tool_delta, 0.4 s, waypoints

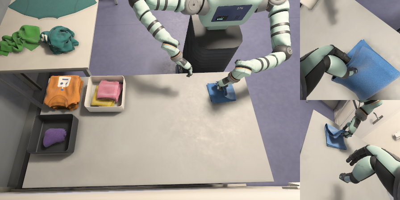R 174 894 591, 6 100 -5, 81 -7 -59, 33, tips 12 16 104, 18 62 106, 3 62 105. L 410 962 528, 38 93 5, 92 -38 13, 3, tips 13 -32 104, 17 -46 104, 3 -47 104. Base. Camera 1797, -3 91 42, 100 3 0

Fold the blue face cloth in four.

R500500500500500500501t500500500i500499500m500500500 L500477507489500500497t502485494i500509496m500502499 B500500500
